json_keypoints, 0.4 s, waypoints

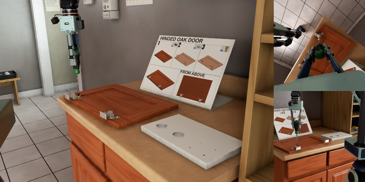R 294 468 194, 1 -2 -100, 34 94 -2, 31. Base. Camera 319 -657 378, 20 93 -29, 98 -22 -3
{"arm": {"points": [293.5, 470.4, 314.1, 285.6, 444.1, 194.5, 302.8, 491.7, 193.7]}, "base": [0.0, 0.0, 0.000]}

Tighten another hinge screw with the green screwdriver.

{"arm": {"points": [294.2, 469.7, 312.9, 275.9, 457.0, 193.1, 313.0, 477.6, 192.8]}, "base": [-0.2, 0.0, 0.000]}
